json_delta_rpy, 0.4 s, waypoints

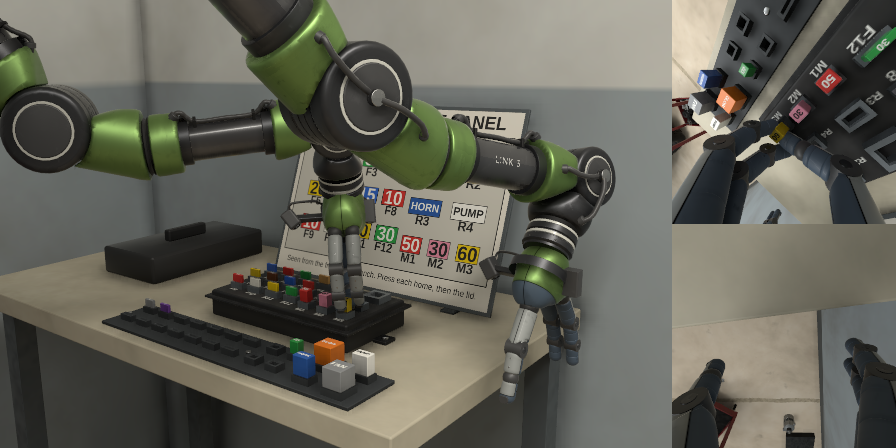R 568 -399 5, 0 0 -100, 100 0 0, 126, tips 0 -75 146, 12 74 147, -12 74 147. L 501 -160 62, -23 -26 -94, 77 54 -34, 0, tips 0 4 141, 12 -14 147, -12 4 141. Base. Camera -225 -773 376, 73 64 -22, 66 -75 -1

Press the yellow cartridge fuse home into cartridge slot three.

{"right": {"position": {"x": 0.4, "y": -0.4, "z": -0.2}}, "left": {"position": {"x": -1.4, "y": -0.6, "z": -0.7}, "rotation": {"roll": 0.1, "pitch": 0.3, "yaw": -0.1}, "thumb": {"thumb_x": 0.0, "thumb_y": -28.3, "thumb_z": -20.3}, "index": {"index_x": 0.0, "index_y": 35.8, "index_z": -20.2}, "middle": {"middle_x": 0.0, "middle_y": 16.7, "middle_z": -11.6}}}
